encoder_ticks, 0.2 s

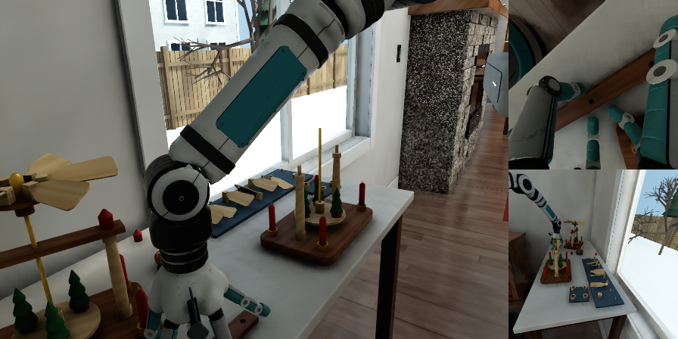R joints -49 81 52 0 47 59, 509 514 23, 0 0 -100, 98 -18 0, 47, tips 0 -32 147, 111 -36 131, 18 25 147, -18 25 146, -112 -36 130. Torso joints 774. Base. Camera 233 820 423, 46 -83 -31, -88 -46 -5
1494,2965,2638,2053,2586,2715,47,0,-32,147,111,-36,131,18,25,147,-18,25,146,-112,-36,130,774,0,0,2048

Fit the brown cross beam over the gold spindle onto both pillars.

1494,2978,2628,2053,2582,2715,48,0,-33,147,113,-37,129,18,26,147,-19,25,146,-113,-37,129,775,0,0,2048
